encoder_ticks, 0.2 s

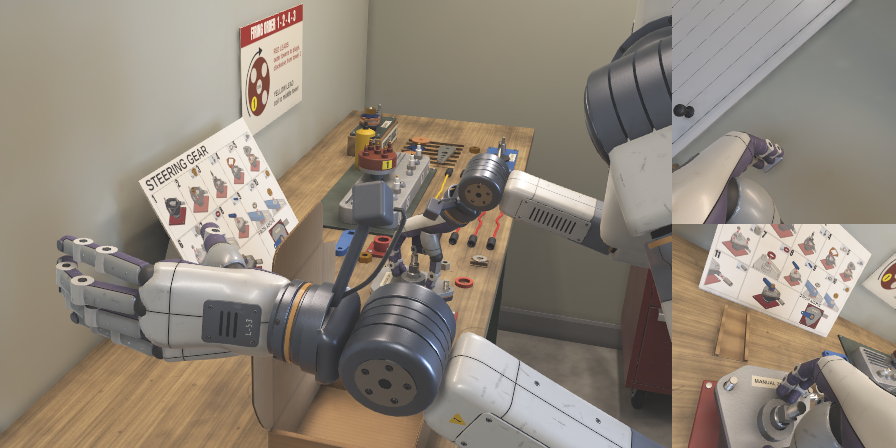R joints -4 15 -9 112 -1 -71 29, 481 -246 108, 2 2 -100, 97 -23 1, 53, tips 15 13 124, 24 81 126, 6 80 125, -10 41 63, -22 40 57. L joints -33 18 49 135 54 -24 75, 400 467 458, 91 -40 3, -40 -91 -9, 96, tips 15 12 123, 21 -106 124, 4 -106 125, -13 -107 122, -28 -104 102. Torso joints 927. Base. Camera -19 886 725, 46 -79 -39, -86 -51 2
2003,2222,1949,3319,2036,1244,2373,53,15,13,124,24,81,126,6,80,125,-10,41,63,-22,40,57,1676,2258,2609,3590,2663,1778,2906,96,15,12,123,21,-106,124,4,-106,125,-13,-107,122,-28,-104,102,927,0,0,2048

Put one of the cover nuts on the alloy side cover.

2004,2223,1949,3327,2038,1236,2372,53,15,12,124,24,81,126,6,81,125,-10,40,65,-22,40,58,1676,2258,2609,3590,2664,1778,2906,96,15,12,123,21,-106,124,4,-106,125,-13,-107,122,-28,-104,102,927,0,0,2048
